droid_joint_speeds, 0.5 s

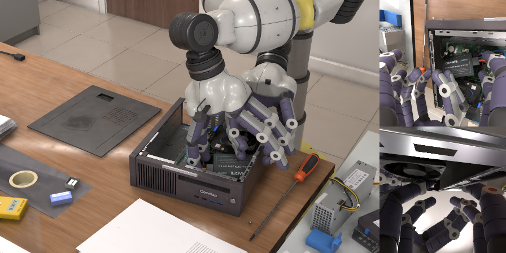R joints 84 -15 -107 63 28 -52 -6, 895 362 103, 79 35 -50, -42 90 -5, 39, tips 29 -33 234, 29 32 234, -29 32 234, -29 -32 234. L joints 82 5 -68 28 -130 107 -58, 933 345 94, -14 36 -92, 21 -90 -38, 202, tips 29 113 236, 29 -115 234, -29 -115 235, -29 115 234. Torso joints 590. Camera 1924 924 930, -67 -50 -55, -61 79 2

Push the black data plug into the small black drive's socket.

[0.00, 0.00, 0.00, 0.00, 0.00, 0.00, 0.00, 0.80, 0.000, 0.000, 0.000, 0.000, 0.000, 0.000, 0.000, 0.000, 0.000, 0.000, 0.000, 0.000, -0.01, 0.00, 0.00, -0.01, 0.00, -0.01, 0.00, 0.00, 0.000, 0.004, -0.003, 0.000, 0.000, 0.000, 0.000, 0.000, 0.000, 0.000, 0.000, 0.000, 0.000]
